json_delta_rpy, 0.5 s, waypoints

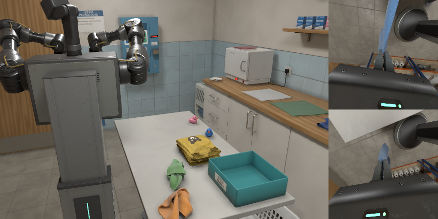R 463 -65 1132, 0 0 -100, -100 0 0, 4. L 463 119 1132, 1 -1 -100, -100 0 -1, 4. Base. Camera -1107 -152 1533, 92 -18 -34, -20 -98 -2

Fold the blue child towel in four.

{"right": {"position": {"x": 0.1, "y": -0.6, "z": -0.1}, "rotation": {"roll": -0.3, "pitch": -0.3, "yaw": -0.1}, "grip": 0.00}, "left": {"position": {"x": -0.2, "y": 0.8, "z": 0.3}, "rotation": {"roll": 0.1, "pitch": 0.0, "yaw": -0.1}, "grip": 0.00}, "base": {"forward": 122.0, "left": 0.1, "turn_left": 0.0}}
